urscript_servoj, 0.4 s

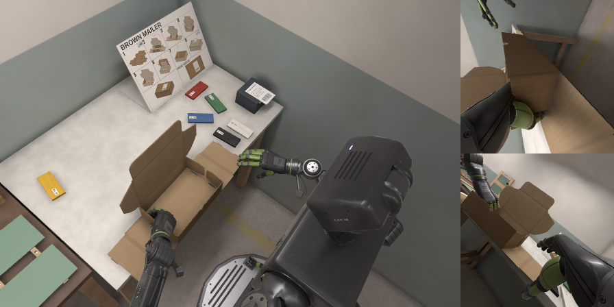R joints -41 12 20 129 89 -35 -74, 320 -241 871, 61 24 -76, 66 37 65, 96, tips 15 -10 124, 21 103 125, 4 104 126, -13 104 122, -28 102 103. L joints 45 51 -82 112 20 -28 -18, 460 119 819, 69 6 -72, -4 100 4, 0, tips 15 -40 124, 20 -52 124, 5 -52 126, -12 -52 121, -27 -50 108. Torso joints 451. Base. Camera 122 365 1883, 24 -50 -83, -80 -59 13
servoj([-0.7207, 0.2088, 0.3557, 2.2445, 1.5503, -0.6122, -1.2894]) # right
rq_move(0) # right
set_thumb([0.015, -0.010, 0.124]) # right
set_index([0.021, 0.103, 0.125]) # right
set_middle([0.004, 0.104, 0.126]) # right
set_ring([-0.013, 0.104, 0.122]) # right
set_little([-0.028, 0.102, 0.103]) # right
servoj([0.7857, 0.8980, -1.4306, 1.9500, 0.3520, -0.4905, -0.3127]) # left
rq_move(255) # left
set_thumb([0.015, -0.040, 0.124]) # left
set_index([0.020, -0.052, 0.124]) # left
set_middle([0.005, -0.052, 0.126]) # left
set_ring([-0.012, -0.052, 0.121]) # left
set_little([-0.027, -0.050, 0.108]) # left
set_torso([0.451])
set_base([0.000, 0.000, 0.0000])

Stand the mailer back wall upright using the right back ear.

servoj([-0.6981, -0.0303, 0.4241, 1.9196, 2.1654, -0.7380, -2.0279]) # right
set_thumb([0.015, -0.009, 0.124]) # right
set_index([0.021, 0.103, 0.126]) # right
set_middle([0.004, 0.103, 0.125]) # right
set_little([-0.028, 0.102, 0.104]) # right
servoj([0.7628, 0.8959, -1.4257, 1.9344, 0.3275, -0.4778, -0.3063]) # left
set_thumb([0.018, -0.070, 0.109]) # left
set_index([0.020, -0.041, 0.120]) # left
set_middle([0.005, -0.039, 0.118]) # left
set_ring([-0.012, -0.048, 0.120]) # left
set_little([-0.026, -0.049, 0.108]) # left
set_base([0.000, 0.000, 0.0001])
